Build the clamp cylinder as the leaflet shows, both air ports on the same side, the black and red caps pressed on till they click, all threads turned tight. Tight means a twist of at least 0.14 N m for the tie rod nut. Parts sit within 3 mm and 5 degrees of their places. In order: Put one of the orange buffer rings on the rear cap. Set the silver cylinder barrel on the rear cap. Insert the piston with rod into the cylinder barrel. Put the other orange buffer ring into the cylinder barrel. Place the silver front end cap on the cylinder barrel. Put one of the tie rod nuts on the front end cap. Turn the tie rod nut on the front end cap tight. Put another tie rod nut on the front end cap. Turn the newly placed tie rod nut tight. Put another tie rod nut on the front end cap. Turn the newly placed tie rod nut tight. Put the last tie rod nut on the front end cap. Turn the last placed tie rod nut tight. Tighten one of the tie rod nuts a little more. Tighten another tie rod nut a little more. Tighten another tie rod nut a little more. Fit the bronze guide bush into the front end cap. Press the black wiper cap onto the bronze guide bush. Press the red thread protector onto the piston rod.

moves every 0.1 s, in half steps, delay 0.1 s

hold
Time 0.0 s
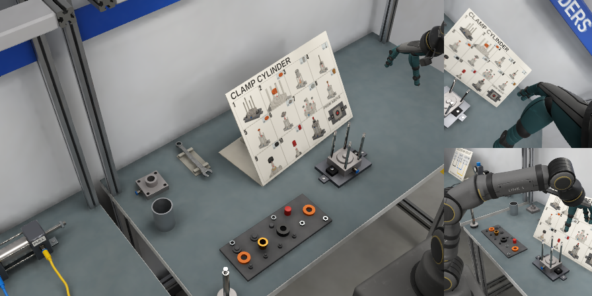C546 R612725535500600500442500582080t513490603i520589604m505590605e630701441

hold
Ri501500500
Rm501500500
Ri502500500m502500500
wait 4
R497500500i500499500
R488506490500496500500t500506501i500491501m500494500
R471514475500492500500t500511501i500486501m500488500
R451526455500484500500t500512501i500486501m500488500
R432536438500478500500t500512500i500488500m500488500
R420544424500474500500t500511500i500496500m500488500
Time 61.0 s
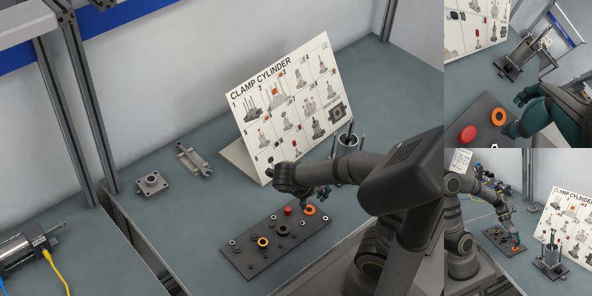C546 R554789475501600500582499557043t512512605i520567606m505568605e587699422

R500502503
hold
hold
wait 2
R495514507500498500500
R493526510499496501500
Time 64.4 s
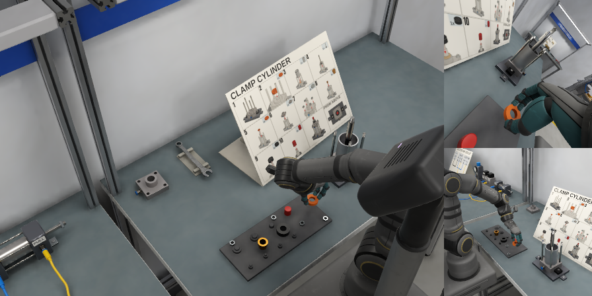C546 R554786479500600500580500559025t512520605i520557605m505559605e587699422

R549410571e537504490
R552410577500498500500e527502497
R552410577
R552410577501496499500
R551412576
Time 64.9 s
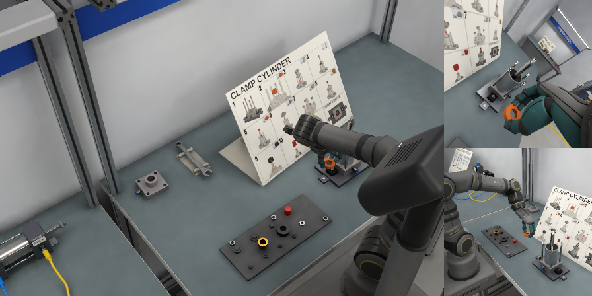C546 R565765495499600499579501561025t512520605i520557605m505559605e595699419

R551412576501496499500
R551412576
R549414574
R545424567501498499500
R537438558
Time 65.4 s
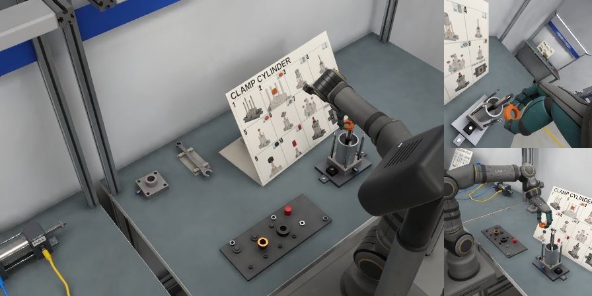C546 R577745512500600500578501562025t512520605i520557605m505559605e592699422

R528468542501498499500
R519496529
R509522516500498500500
R504532507
R500526503t503513497
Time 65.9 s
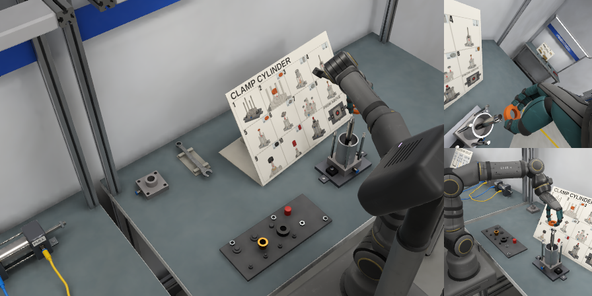C546 R582741519500600500577500564025t512520605i520557605m505559605e588699426

hold
hold
hold
R500500500
hold
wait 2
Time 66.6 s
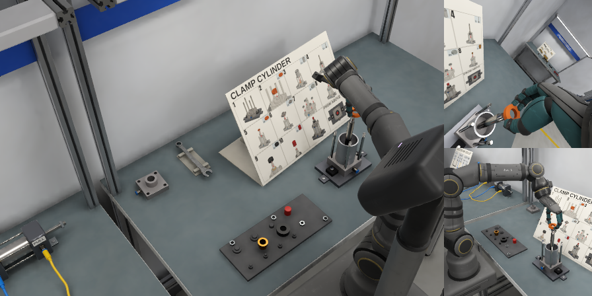C546 R582744519500600500577500564025t514520605i520558605m505558605e588699426

R499502501t500513497
R497508503
R497512503
R497514506
R497512506
R496512504
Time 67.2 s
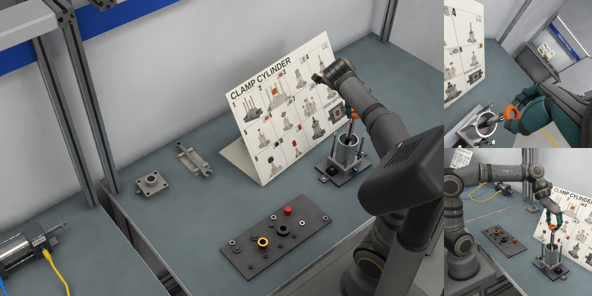C546 R581746519500600500577500564025t513520605i520557605m505558605e587699426

R497512503
R499514501
R499514501
R499514501
R499514501
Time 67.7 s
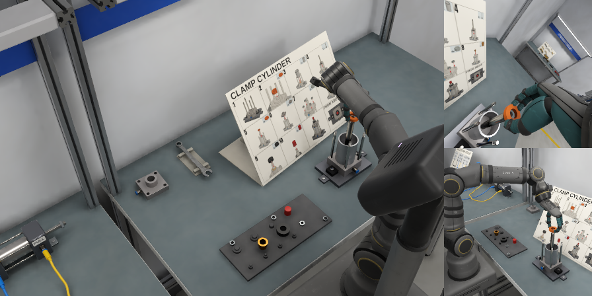C546 R581749520500600500577500564025t513520605i520557605m505558605e587699426

R501514501
R501512501
R501512501
R499514501
R499514501
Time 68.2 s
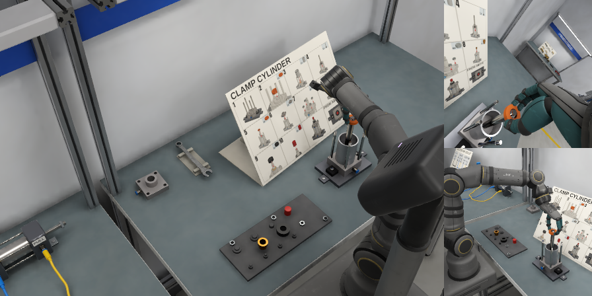C546 R581752520500600500577500564025t513520605i520557605m505558605e587699427

R499514501
R501512501
R501514501
R501514501
R499514501
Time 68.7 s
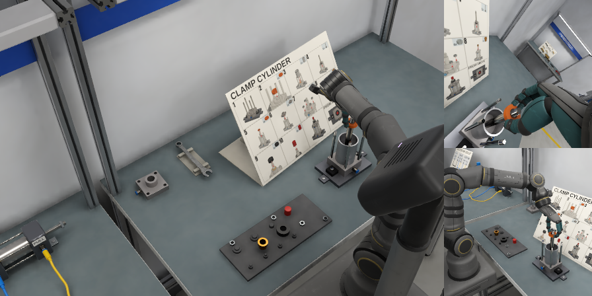C546 R581755520500600500577500564025t513520605i520557605m505558605e586699427

R499512501
R499514501
R500514500
R501514501
R501512501
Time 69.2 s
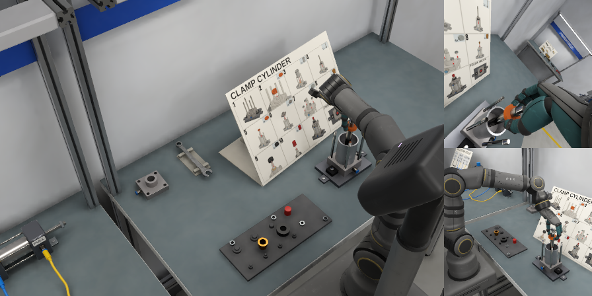C546 R581758520500600500577500564025t513520605i520557605m505558605e586699427

R501514501
R499514501
R499514501
R499512501
R500512500
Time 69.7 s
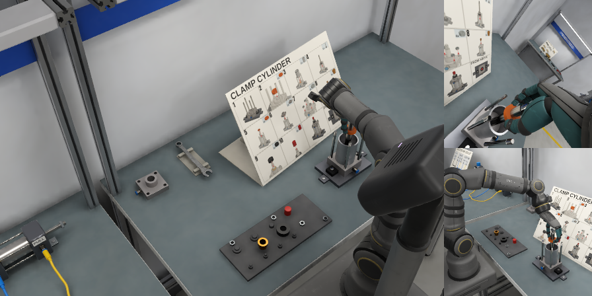C546 R581761520500600500577500564025t513520605i520557605m505558605e585699428

R500514500
R501514501
R500514503
R500514503
R500514500
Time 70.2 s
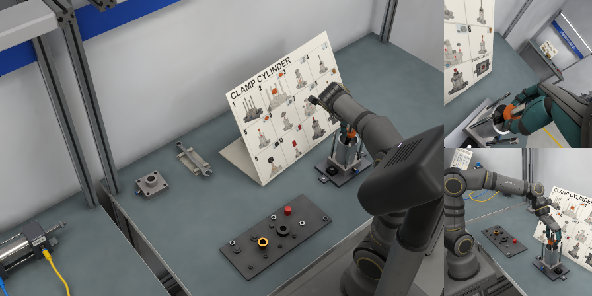C546 R581764520500600500577500564025t513520605i520557605m505558605e585699428

R500512500
R500510500501500499500
R500510503
R500510503
hold
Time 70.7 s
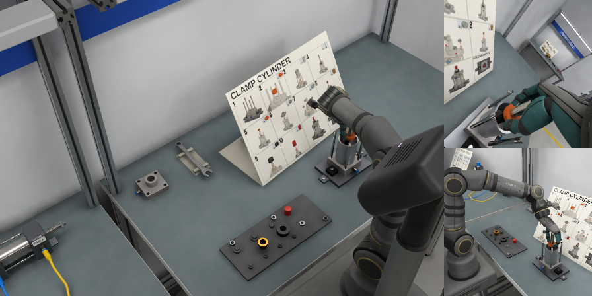C546 R581767520500600500577499564025t513520605i520557605m505558605e584699428

hold
R500500500
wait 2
Rt501512498i499493499
Rt500505499i499497499m500498499
Rt500499500i500501500m500501500
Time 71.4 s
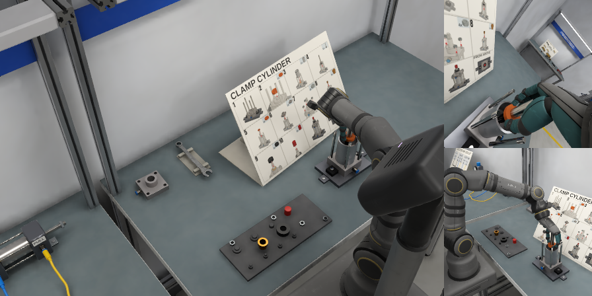C546 R581768520501600500577499564025t513520605i520558605m505558605e584699429

hold
Rt500499500i500502500m500502500
Rt500498500i500502500m500502500
Rt500496500i500504500m500504500
Rt500494500i500507500m500507500
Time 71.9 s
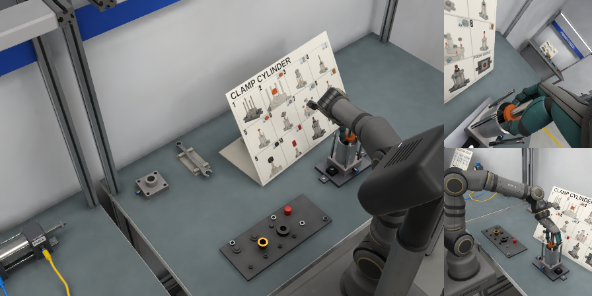C546 R581768520500600500577499564031t513517605i520560605m505561605e584699429

Rm500505500
hold
hold
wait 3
R500482500t500498500i500502500m500502500
R500460500
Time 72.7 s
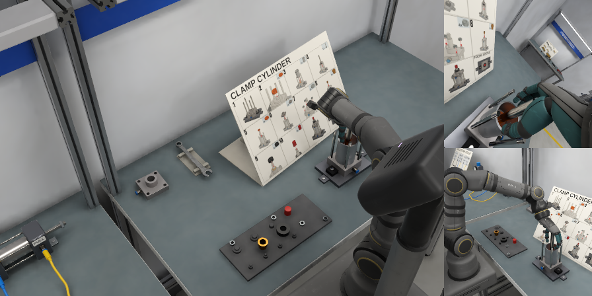C546 R581768520501600500577499564042t512512605i520567605m505567605e584699429

R500430503
R499412501
R493404495500498500500
R484412488500494500500
R462438470500488500500
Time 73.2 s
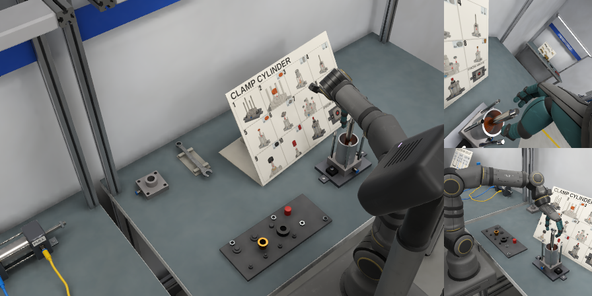C546 R580751519500600501577499564046t512510605i520569605m505568605e587699426

R441466454500480497500
R418486437501472499500
R405494430503468497500e538504476
R394498435503464497500e526504487
R386500444503464497500
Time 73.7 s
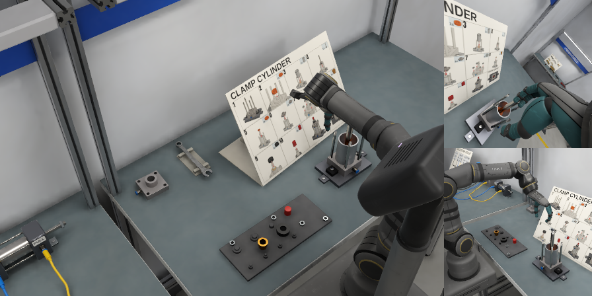C546 R564744507502600503564497577046t512510605i520569605m505568605e593699420

R379500460501464499500
R375502471501464499500
R373502481501464499500
R373500489503464500500
R371500493503464500500
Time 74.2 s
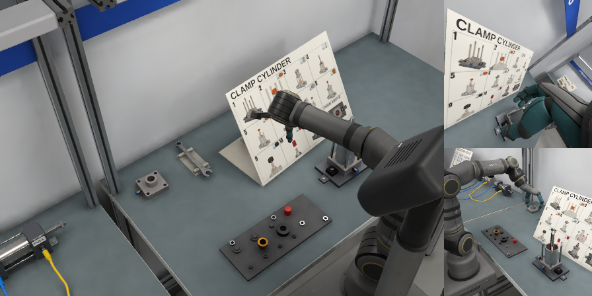C546 R537744500503600505539494592046t512510605i520569605m505568605e590699422

R371500499504464502500
R371504499504464502500
R373510500506464500500
R374518499506464500500
R375524500504464502500
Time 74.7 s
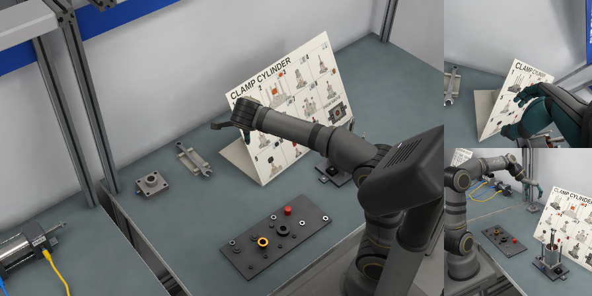C546 R508745499501600509513491599046t512510605i520569605m505568605e575700427

R377532499504464502500
R380540499504462502500
R383550499504462502500
R385556499504464504500
R388558502504464504500
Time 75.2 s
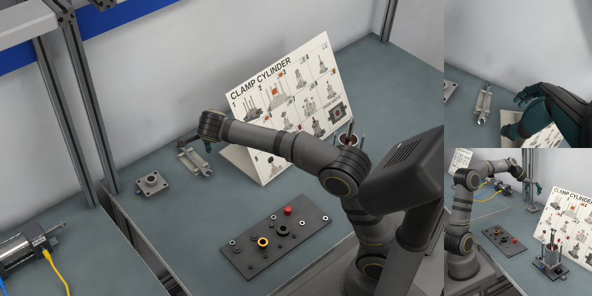C546 R480754499499599512484488598046t512510605i520569605m505568605e559706432

R390560501504464504500
R391560503506464503500
R390562501506466503500
R390562501506466503500
R395564501503466503500
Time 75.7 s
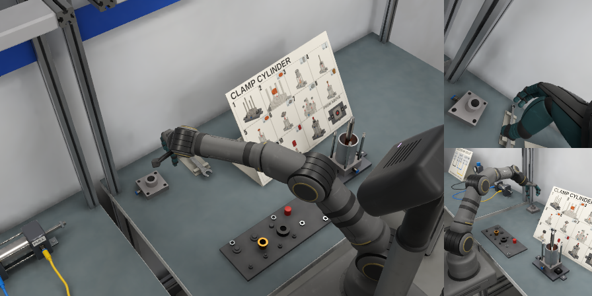C546 R455768499494599514459485590046t512510605i520569605m505568605e544717437

R416568504503472503500
R443572503503480503500
R470564503
R489550502
R498528504
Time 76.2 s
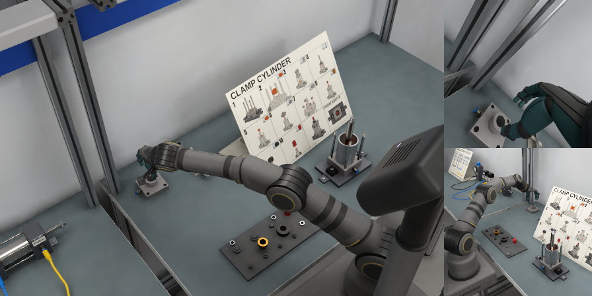C546 R440783498491599514445483582046t512510605i520569605m505568605e533732442

R503512503
hold
hold
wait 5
R504498502
hold
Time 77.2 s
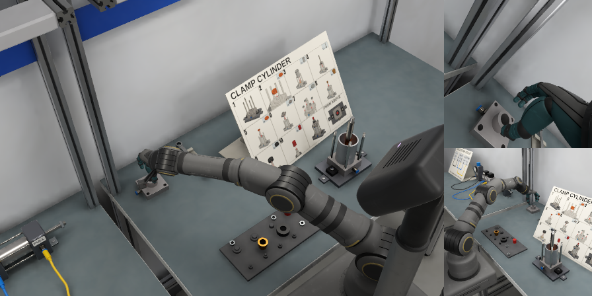C546 R440785499490599514445483581046t512510605i520569605m505568605e533733442

hold
R501498501
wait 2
R503516503
R503532506
R503544506
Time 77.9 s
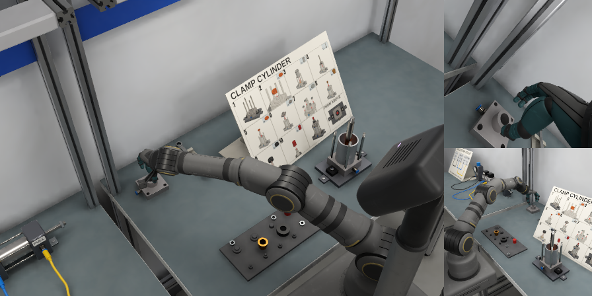C546 R440786499490598514445483581046t512510605i520569605m505568605e533733442

R503542506
R501528501
hold
hold
hold
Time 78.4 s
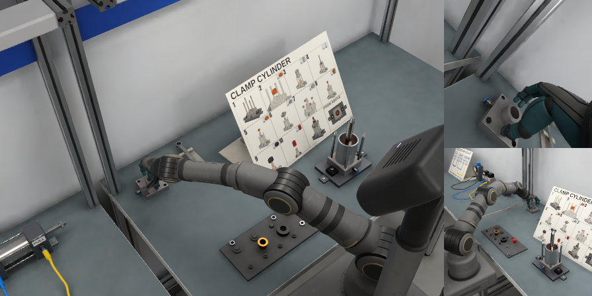C546 R440794499490599514445483581046t512510605i520569605m505568605e532735442

Rt500503500i500497500m500497500
Rt500505500i500495500m500495500
hold
Rt500505500i500495500m500495500
Rt500505499i500494500m500495500
Rt500505499i500494500m500495500
